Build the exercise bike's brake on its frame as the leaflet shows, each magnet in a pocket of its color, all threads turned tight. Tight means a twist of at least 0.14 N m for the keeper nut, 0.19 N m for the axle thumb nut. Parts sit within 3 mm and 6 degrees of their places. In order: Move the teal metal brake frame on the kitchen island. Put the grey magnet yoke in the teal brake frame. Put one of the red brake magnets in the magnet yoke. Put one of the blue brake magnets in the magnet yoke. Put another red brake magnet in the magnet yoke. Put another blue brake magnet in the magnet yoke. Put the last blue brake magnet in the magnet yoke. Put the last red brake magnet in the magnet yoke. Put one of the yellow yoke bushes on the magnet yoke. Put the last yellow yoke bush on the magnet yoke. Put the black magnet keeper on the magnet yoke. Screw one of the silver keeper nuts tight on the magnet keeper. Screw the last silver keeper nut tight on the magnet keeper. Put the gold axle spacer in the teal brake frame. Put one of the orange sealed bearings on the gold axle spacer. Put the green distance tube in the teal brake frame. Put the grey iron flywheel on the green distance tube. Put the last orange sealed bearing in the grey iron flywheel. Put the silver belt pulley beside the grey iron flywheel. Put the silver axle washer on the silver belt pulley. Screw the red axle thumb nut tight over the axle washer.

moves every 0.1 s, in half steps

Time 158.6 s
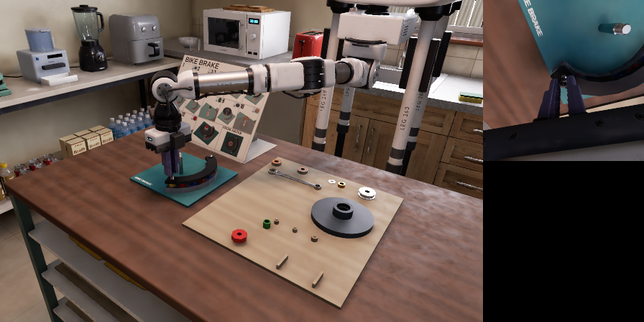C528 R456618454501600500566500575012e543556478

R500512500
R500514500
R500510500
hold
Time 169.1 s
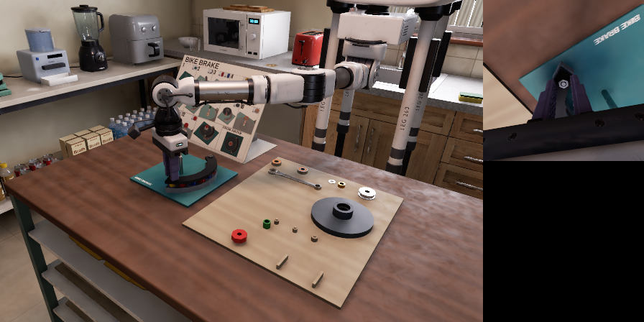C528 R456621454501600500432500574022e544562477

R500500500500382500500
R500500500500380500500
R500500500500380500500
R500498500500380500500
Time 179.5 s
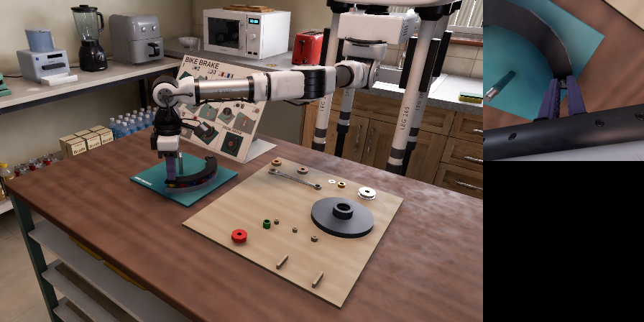C528 R456621454500600500499500400012e544560477

R503502501499620498500
R502502499499620498500
R502502499499620498500
R502502499499620498500
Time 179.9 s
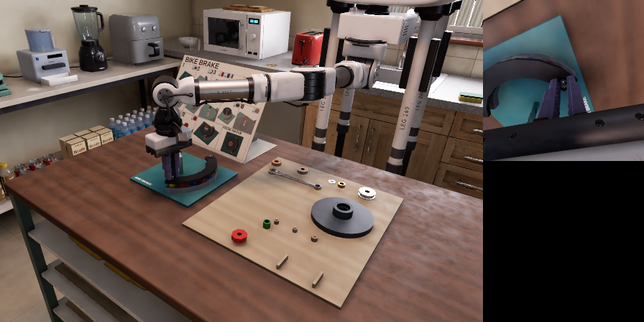C528 R456621454500600500423500437012e544561477

R502502499499620498500
R502502499500620500500
R502502499500620500500
R502502499499620498500
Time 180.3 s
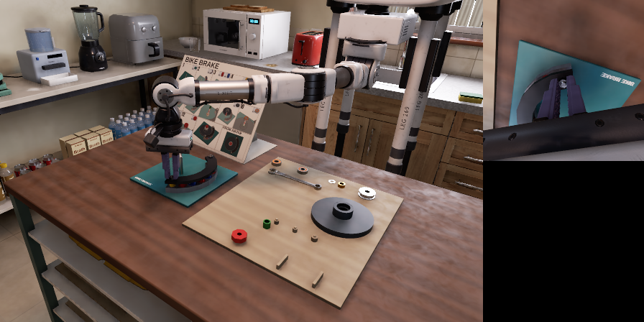C528 R456621454500600500402500518012e544562477

R502502499499620498500
R502502499500620500500
R502502499500614500510
R502502499500572500500
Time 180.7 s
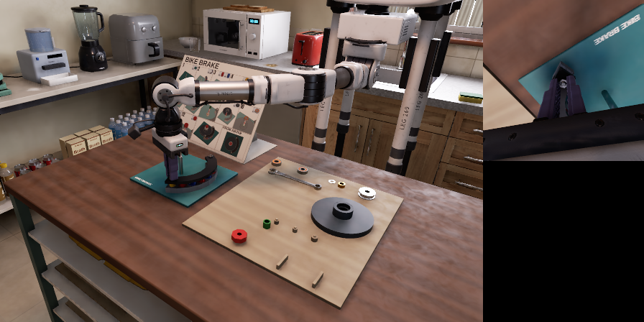C528 R456621454500600500447500585012e544562477

R500502500500528500500
hold
hold
hold
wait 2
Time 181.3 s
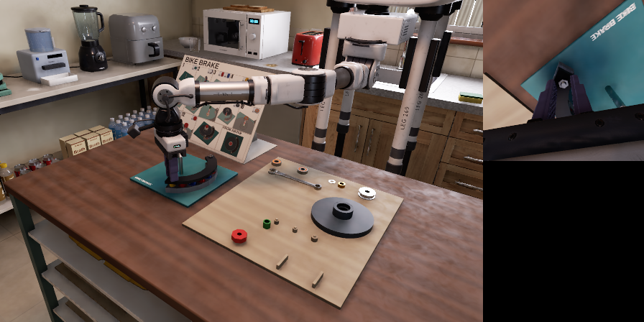C528 R457621454500600500451500587022e544562477

R500500500500452500500
R500500500500402500500
R500500500500380500500
R500498500500380500500
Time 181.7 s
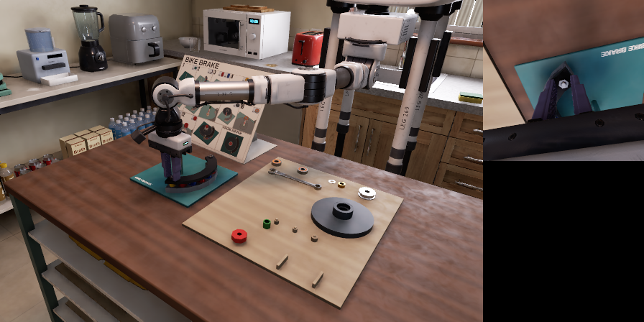C528 R457621454500600500412500548022e544562477

R500498500500380500500
R500500500500380500500
R500500500500380500500
R500500500500380500500
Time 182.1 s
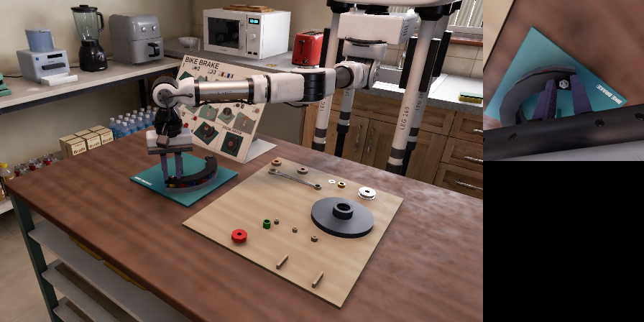C528 R457621454501600500407501464022e544561477

R500500500500380500500
R500500500500380500500
R500500500500380500500
R500500500501380502500
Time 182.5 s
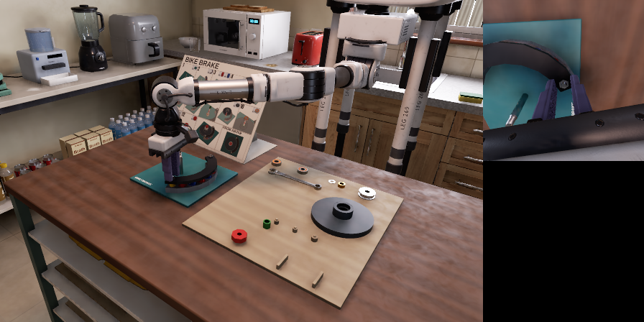C528 R457621454501600500468500405022e543561477

R500500500501380502500
R500500500500380500500
R500500500500380500500
R500500500500380500500
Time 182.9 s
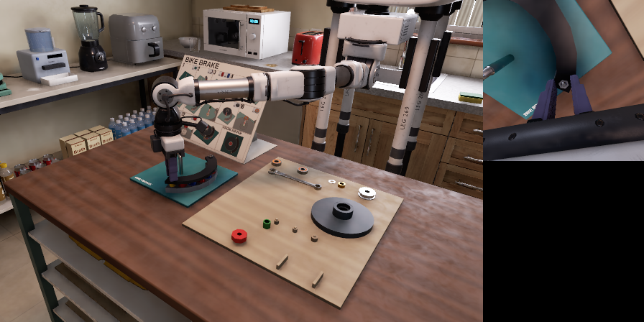C528 R456621454500600500551500414022e544560477

R502500499500378500500
R500500500500378500500
R500500500500380500500
R500500500500380500500
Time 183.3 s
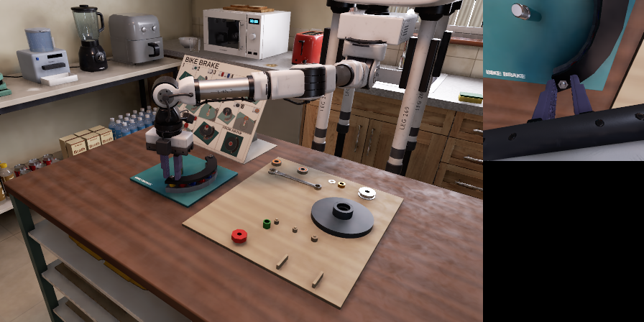C528 R457621454500600500599500485022e544559477

R500500500500380500500
R500500500500380500500
R500500500500380500500
R500500500500388500478
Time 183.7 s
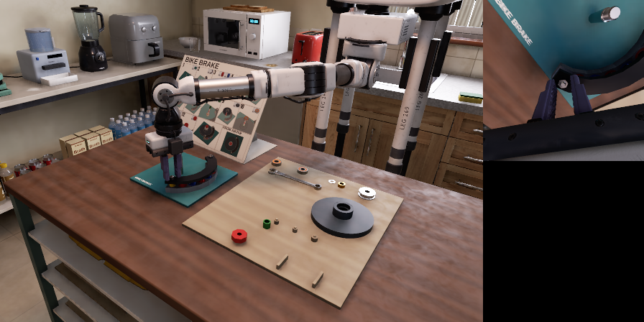C528 R457621454500600500575500566022e544558477

R500500500500428500500
hold
R500500500500496500500
hold
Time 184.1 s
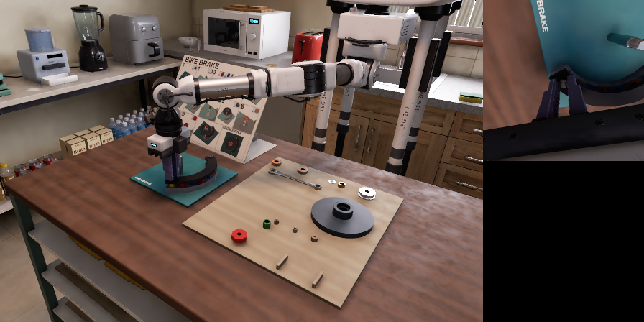C528 R457621454500600500551500586012e544558477

hold
hold
hold
R500500500500546500500
R500500500500590500500
